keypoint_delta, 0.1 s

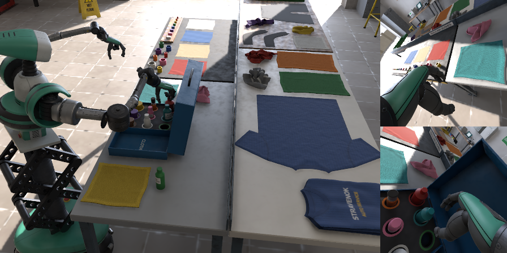R -136 1021 1679, 2 100 0, 80 -2 60, 52, tips 15 14 124, 24 80 125, 6 81 125, -10 41 66, -22 39 59. L -459 962 2102, 0 100 -1, -86 0 -52, 66, tips 15 -6 125, 23 -88 126, 6 -87 126, -10 -40 66, -22 -39 59. Base. Camera 2002, 0 58 81, 100 0 0

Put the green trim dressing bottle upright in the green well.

R493498454492500498501502500t500500500i500500500r500501500l500500500 L500499499496501498504501503t500500500i500500500m500500500r500500500l500500500 B500500500
